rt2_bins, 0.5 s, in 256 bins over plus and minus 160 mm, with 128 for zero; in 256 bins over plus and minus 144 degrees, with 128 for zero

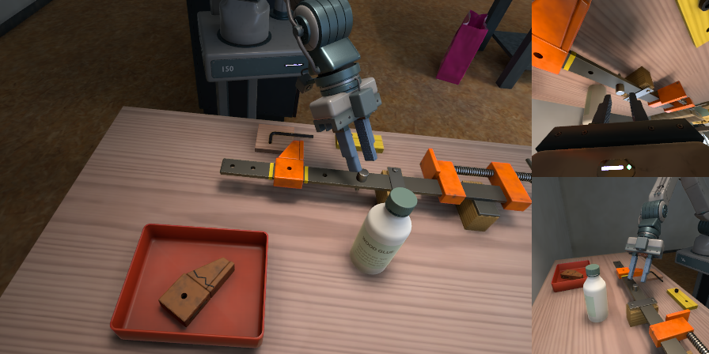R 687 97 97, 53 30 -80, -49 87 0, 32. Camera 1030 -160 475, -65 18 -74, 20 98 5

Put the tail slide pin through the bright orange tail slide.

0 133 130 119 128 128 128 181
